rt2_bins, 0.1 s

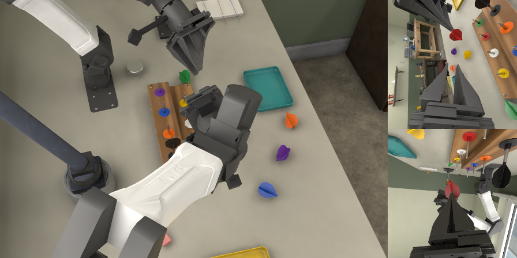R 264 17 132, 0 91 -41, -95 -13 -28, 0. L 270 132 155, 38 -81 -44, -30 33 -89, 18. Camera 100 -466 810, 15 56 -82, 96 -27 0

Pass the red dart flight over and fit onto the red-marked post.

0 125 129 123 126 137 138 255 128 128 128 128 128 128 195
